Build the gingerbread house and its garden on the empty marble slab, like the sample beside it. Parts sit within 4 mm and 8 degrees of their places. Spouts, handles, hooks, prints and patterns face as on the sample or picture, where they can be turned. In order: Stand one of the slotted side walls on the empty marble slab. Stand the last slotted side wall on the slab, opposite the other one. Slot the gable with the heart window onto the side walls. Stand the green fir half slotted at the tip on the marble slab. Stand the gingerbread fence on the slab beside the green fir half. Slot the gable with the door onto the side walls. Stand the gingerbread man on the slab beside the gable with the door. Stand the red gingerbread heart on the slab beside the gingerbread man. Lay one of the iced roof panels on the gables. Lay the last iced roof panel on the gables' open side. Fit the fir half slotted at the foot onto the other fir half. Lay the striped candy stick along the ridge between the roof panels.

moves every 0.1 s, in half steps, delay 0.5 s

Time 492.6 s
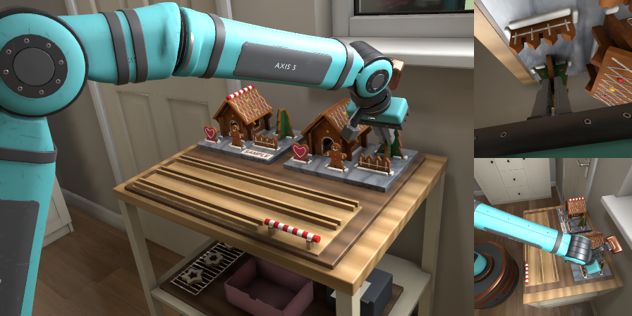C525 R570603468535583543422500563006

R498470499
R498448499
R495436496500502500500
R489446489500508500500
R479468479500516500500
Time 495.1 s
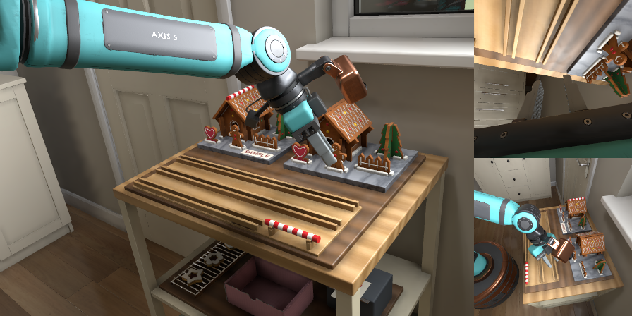C525 R529592429547588494514499599032

R444548452501536506500
R454542462500530503500
R466530472500522503500
R479520481500514500500
hold
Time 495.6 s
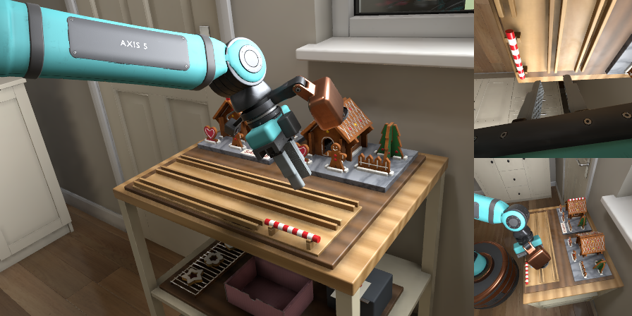C525 R516597417541589481544499590032

R495502496500502500500
hold
hold
R498504499
R498510499
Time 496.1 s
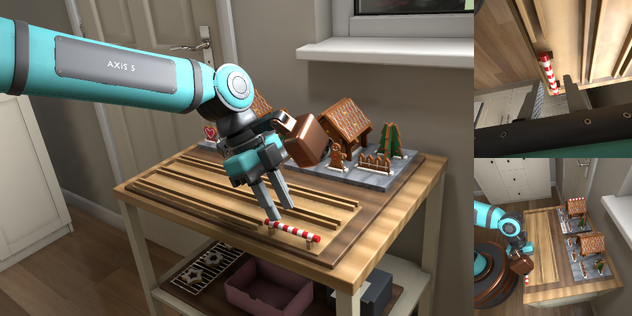C525 R506606409533591474563500578032

R500520497
R501524498
R500520497
R498514499
R498506499500500500500
hold
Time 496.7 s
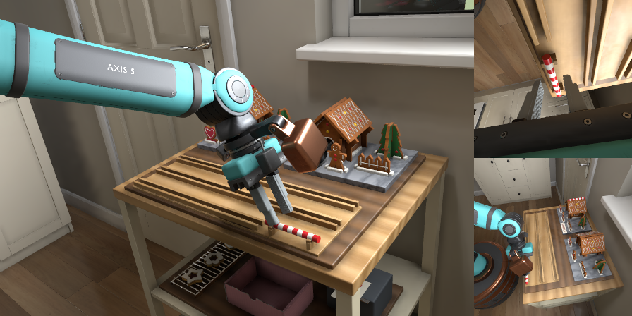C525 R506607408533591473564500577032

hold
R498496499500500500477
hold
hold
hold
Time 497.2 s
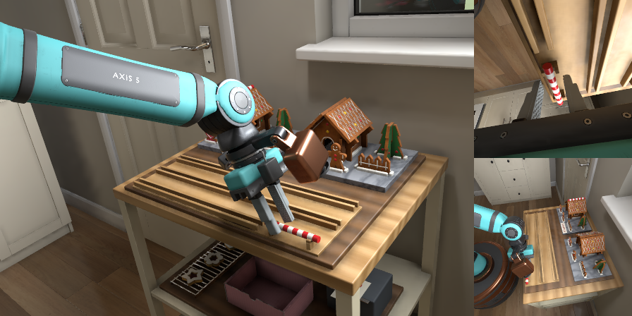C525 R506612408533591473563500577032

R499492502
R499482502500498500497
R504468508500494500507
R510456520500486500500
R518442536500478500500
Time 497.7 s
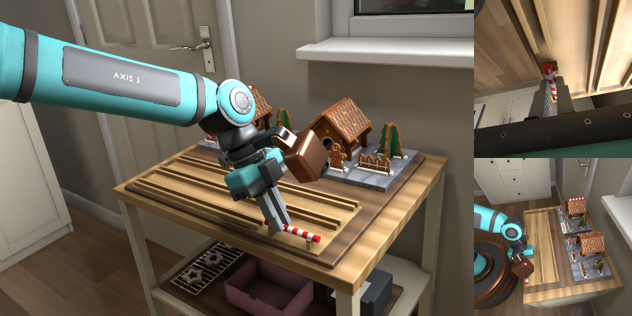C525 R506612408533591473563500577011

R527426551500470500500
R531414562500464500500
R533406568500460500500
R535404570501458498500
R536404571503458500500
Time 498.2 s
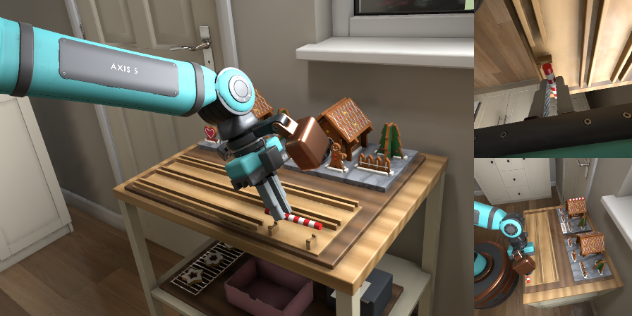C525 R508605412535591476557500582011

R536416571501456498500
R535432572501456498500
R534452571501458498500
R534470571502458501500
R534486571502458501500
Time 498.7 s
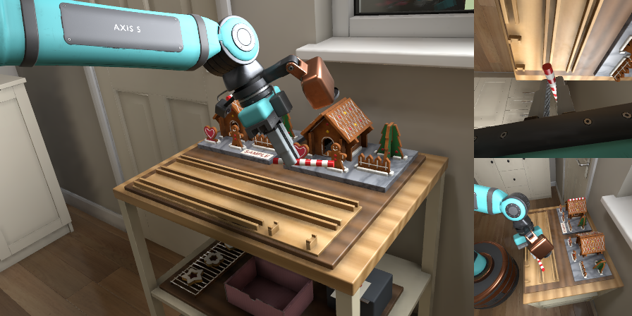C525 R515586425540591486532501595011

R534494571501456498500
R534498571501458498500
R534500571501458498500
R534504571502458501500
R532508570502456501500
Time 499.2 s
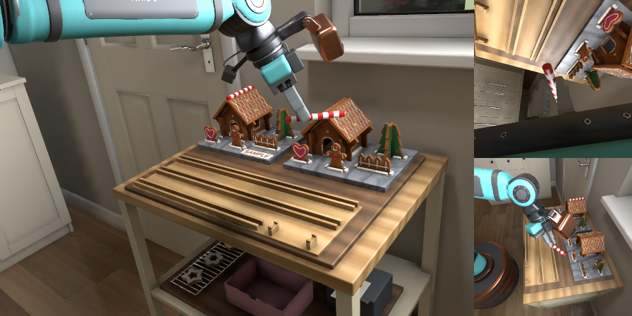C525 R523574442542591500498501600011

R532512570503456500500
R532514570501458498500
R532516570501458498500
R530516569500458500500
R529514565502460501500
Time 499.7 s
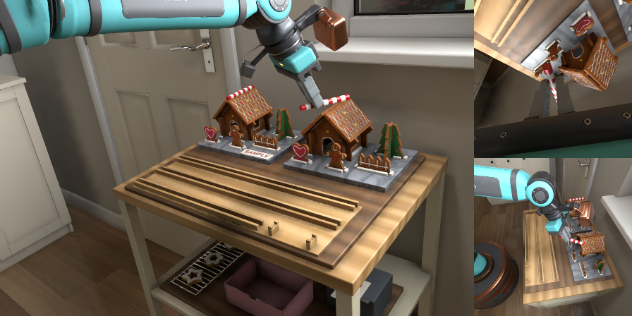C525 R532574459539591515464501593011

R523512555502466501500
R518510542503474500500
R512504527501482498500
R506500515501490498500
hold
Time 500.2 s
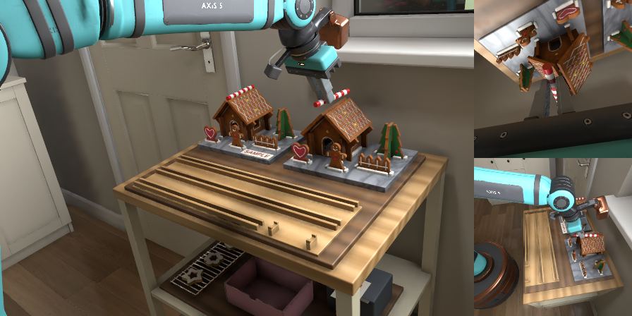C525 R540578476532591527434501575011

hold
hold
hold
hold
R500498497
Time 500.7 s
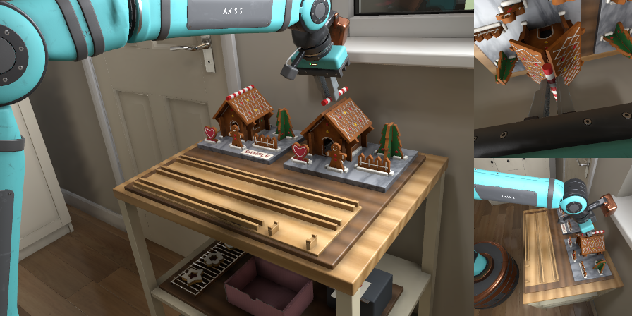C525 R543580484527591533422500563011

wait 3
R500504497
R500512497500498500500
R500518497
R500518497
R498514499
R498510499
hold
hold
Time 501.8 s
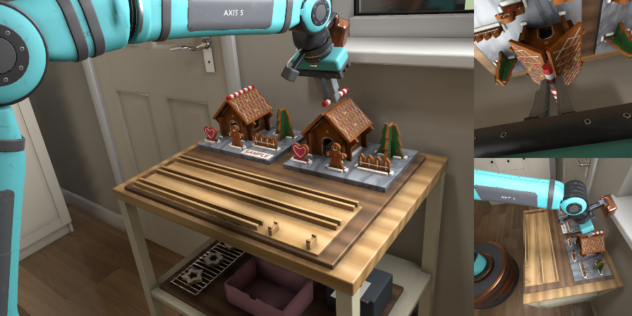C525 R544582484527591533422500563011

R498498499500500500515
hold
hold
hold
hold
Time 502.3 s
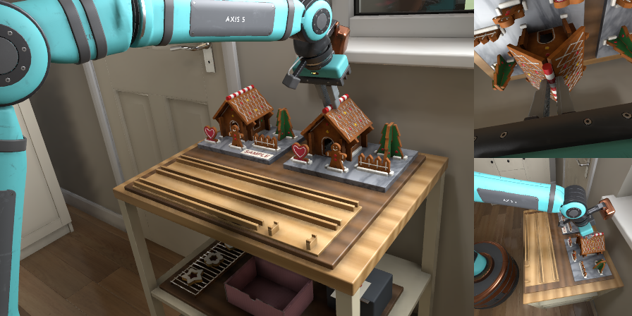C525 R544585484527591533422500562011

R500488497
R498476496
R496462489
R490452480500500500540
R482450458500500500540
R475456438500500500540
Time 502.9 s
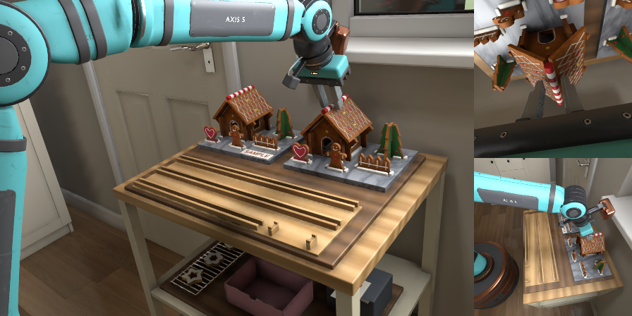C525 R544585484527591533422500562026

R467470424500500500534
R469488426
R475496443
R484498462
R490498480
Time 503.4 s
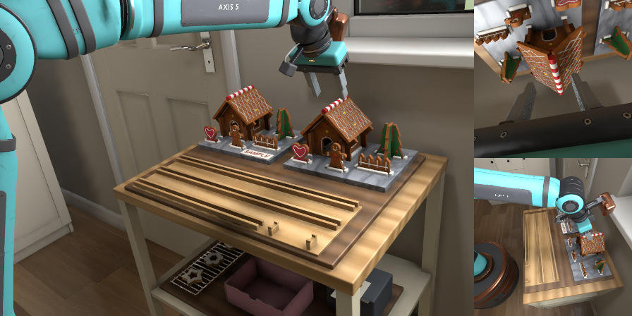C525 R541576479527591533422500562067

hold
hold
hold
hold
hold
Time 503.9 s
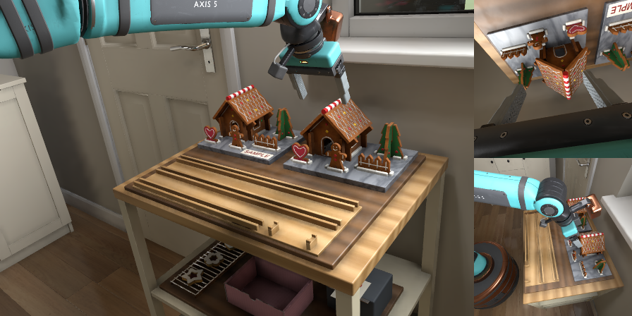C525 R536574466527591533422500562090

hold
hold
hold
hold
hold
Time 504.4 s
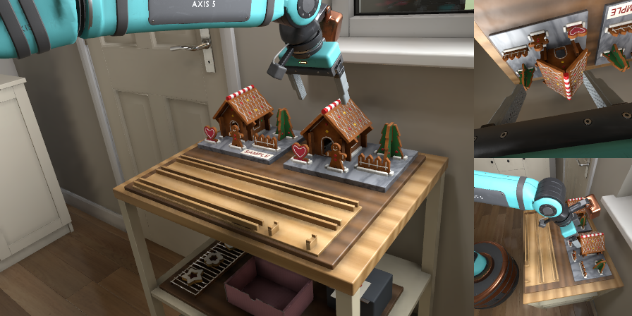C525 R536574465526591533422500562090

hold
hold
hold
hold
hold
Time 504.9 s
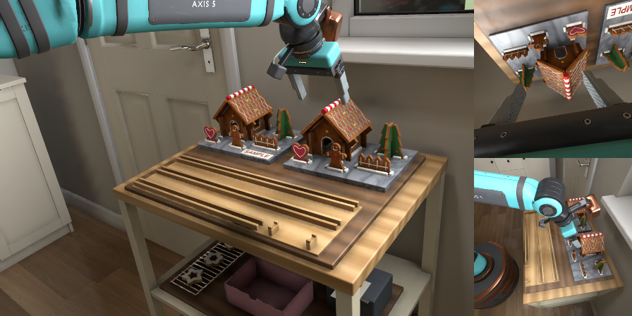C525 R536574465526591533422500562090

done
